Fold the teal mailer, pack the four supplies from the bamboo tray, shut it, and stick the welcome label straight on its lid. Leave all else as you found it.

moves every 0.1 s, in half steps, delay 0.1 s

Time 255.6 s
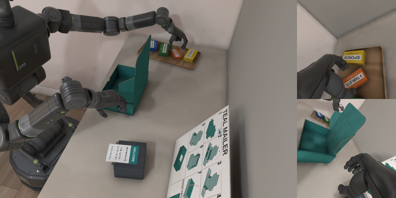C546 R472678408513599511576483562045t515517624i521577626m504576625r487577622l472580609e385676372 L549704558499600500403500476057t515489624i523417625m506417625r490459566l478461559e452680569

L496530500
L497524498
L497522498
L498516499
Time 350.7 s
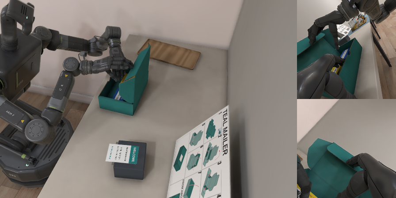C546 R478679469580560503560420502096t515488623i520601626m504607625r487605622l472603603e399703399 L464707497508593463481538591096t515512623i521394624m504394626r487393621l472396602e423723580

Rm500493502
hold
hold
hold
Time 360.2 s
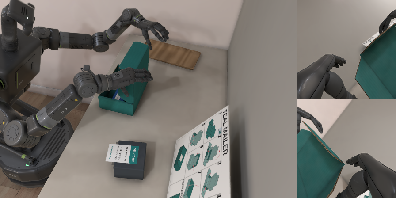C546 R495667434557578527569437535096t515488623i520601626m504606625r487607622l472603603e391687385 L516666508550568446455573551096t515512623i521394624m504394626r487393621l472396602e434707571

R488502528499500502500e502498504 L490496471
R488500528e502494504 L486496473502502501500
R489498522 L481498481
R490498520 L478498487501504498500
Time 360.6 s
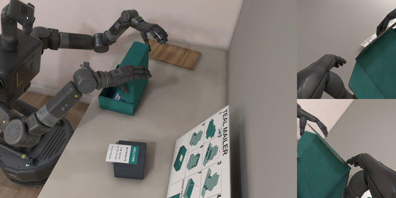C546 R493667439556578527570438535096t515488623i520601626m504606625r487607622l472603603e392686385 L514666503549569447455572552096t515512623i521394624m504394626r487393621l472396602e435707569

R490498520501500498500 L474500489503506499500
R490498520 L472500488504508500500
R490498520499500497500t502500500 L472500485503508502500
R493498515 L473500484505510503500
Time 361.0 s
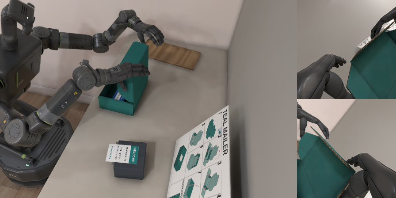C546 R492667443557578527569437535096t513488623i520601626m504606625r487607622l472603603e392686385 L509667501546570446457571556096t514513622i521394624m504394626r487393621l472396602e434707570

R494498510 L473500479505510503500t502498501
R496498507t504500500 L473500475507512504500
L474500470507512504500t503497501
R498498503t505500501 L477498468507510504500
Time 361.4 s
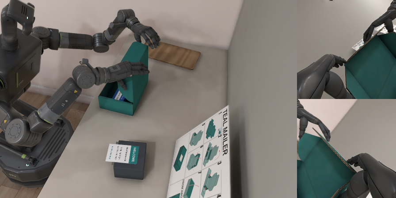C546 R492667445557578527569437536096t513487622i520601626m504606625r487607622l472603603e392687386 L504667497540574446460567562096t514514622i521394624m504394626r487393621l472396602e435706569

R496498502501502498500 L479496464507508504500t503496501
R494498506t505501501 L483496462t503496501
R494498506499500497500 L485496463502502501500t503495501
R496498507 L490496471t503495501
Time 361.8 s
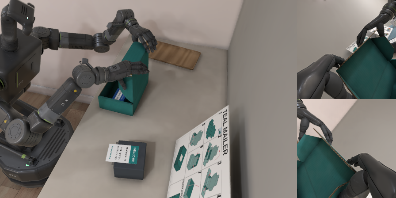C546 R491667446558577526568436535096t514487623i520601626m504606625r487607622l472603603e392687386 L501668491537577447461564566096t515512623i521394624m504394626r487393621l472396602e437704565

R497498505501500498500t505501501 L493494477
hold
hold
Rt505502501 L497496498
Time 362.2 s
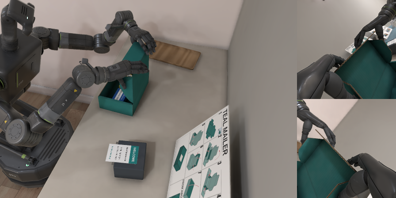C546 R491667446558577527568436536096t515487623i520601626m504606625r487607622l472603603e392687386 L500667488537577447461564566096t516510623i521394624m504394626r487393621l472396602e437704564

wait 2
Rt504502501
hold
Rt503502501
hold
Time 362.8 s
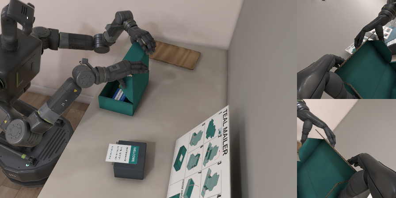C546 R491667446558577527568436535096t515488623i520601626m504606625r487607622l472603603e392687386 L500667488537577447461564566096t515510623i521394624m504394626r487393621l472396602e437704564

hold
hold
hold
hold
Rt502502501
hold
hold
hold
hold
hold
hold
hold
hold
hold
hold
hold
Rt502502501
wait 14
R495498501499502497500 L497498498498502499500
R489500503499502495500 L495500497498502496500
R483506506497504489500 L489508498497504489500
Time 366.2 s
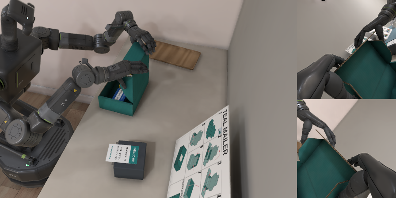C546 R491667446560576526567435535096t515488623i520601626m504606625r487607622l472603603e392688385 L500667488537576446462565566096t516510623i521394624m504394626r487393621l472396602e437705564

R475514506497504482500 L484514500496502484500
R469518509492504474500 L475520503492502474500t501498501
R465520512491502469500i501505499 L469524505491500469500
R462520512488500465500 L464526509489500463500
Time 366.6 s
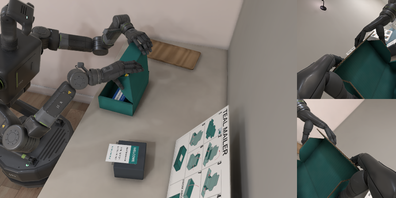C546 R486670448572567521557427537096t515488623i520604625m504606625r487607622l472603603e388695382 L496670488547567442474573563096t516510623i521392623m504394626r487393621l472396602e433714568

R462522512489498463500t502501500i501503499 L463526508489500463500t500498500
R460522513489500463500 L463528508489500463500i501504502
R460524513489500463500 L463530508491500464500i501506502
R460528513489500463500 L465532507491500464500
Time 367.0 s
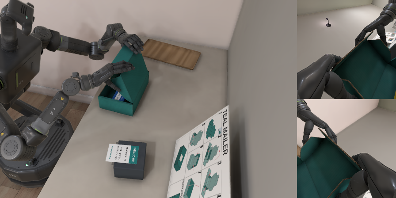C546 R479673450585549517539418543096t515488623i521609623m504606625r487607622l472603603e383708380 L489673490562548438493582557096t515510623i520390623m504394626r487393621l472396602e425726573

R461530511489500463500i501498501 L468534507492500467500t501498501i501508503
R463532511491500469500t502501500i501497501 L473536507492500470500e453554512
R468532511492500474500 L477536507495500474500i501507503
R476526509493500480500t503501500i501497501 L484530504496500479500t501497500
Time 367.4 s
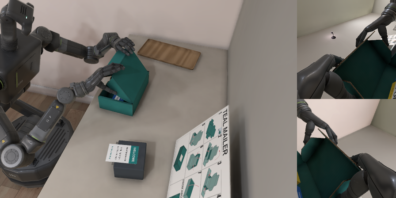C546 R472678452594531515521415548096t515488622i521607624m504606625r487607622l472603603e377723382 L483678492570530435511585551096t515511623i521393624m504394626r487393621l472396602e416737576

R483518506495500485500i501497501 L489522503498498487500
R491508504498500492500 L496512500500498493500t502498500
Li500506502
Rt502502501
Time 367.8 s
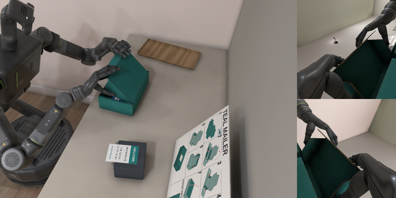C546 R470681453596525514515415550096t515488622i521606624m504606625r487607622l472603603e374728384 L482680493572524435517585550096t515510622i522394624m504394626r487393621l472396602e412740577

hold
Rt502503501i501498501
Rt503504501
hold
Rt502503500i501496501 Li499506502
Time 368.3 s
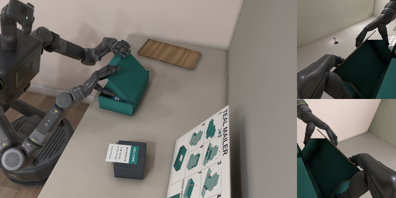C546 R470680453596525514515415550096t516490623i521607624m504606625r487607622l472603603e374728384 L482680493572524435517585550096t515510622i522394624m504394626r487393621l472396602e412740577

hold
Li499506502
Rt502502501i501497501
Rt501502501i501496501
Ri501495502
